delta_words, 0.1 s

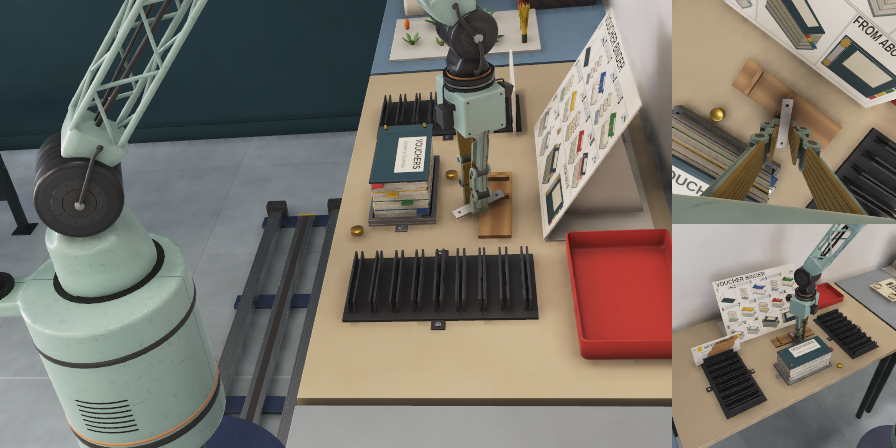R 145 910 1391, 0 100 0, 32 0 -95, 19. Camera 942, -8 56 83, 99 13 0

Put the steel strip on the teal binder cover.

R down 2 tipaway 0 close 19
